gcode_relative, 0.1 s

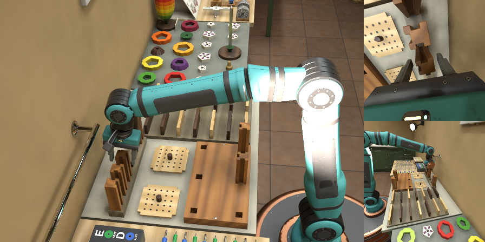R 696 -228 922, 11 -5 -99, 91 -40 12, 62. Camera 723 760 1928, -17 -73 -66, -96 27 -5

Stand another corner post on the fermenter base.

G91 G1 X0.3 Y-0.3 Z-3.1 A0.9 B1.6 C0.0 S61.7
